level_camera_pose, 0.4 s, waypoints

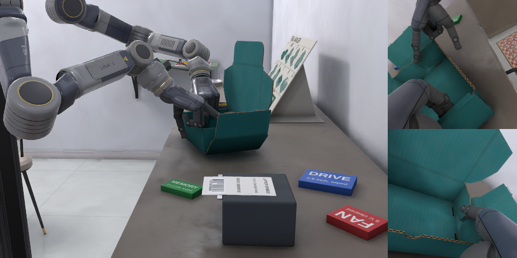R -6 287 1031, 10 99 10, 99 -9 -8, 96, tips 24 22 127, 24 133 108, 4 136 117, -10 40 66, -22 39 60. L 16 307 1208, 2 100 -7, -17 7 98, 8, tips 13 -32 124, 23 -55 125, 6 -56 123, -10 -43 53, -22 -42 50. Base. Camera 342, 0 26 97, 100 1 0
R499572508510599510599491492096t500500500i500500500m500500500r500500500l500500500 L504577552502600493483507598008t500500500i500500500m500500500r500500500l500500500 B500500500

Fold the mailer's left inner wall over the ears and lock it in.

Ri500502498m499500500 L504582552498600493482506598000t503491498i500502499m500499501r500501505l501500501
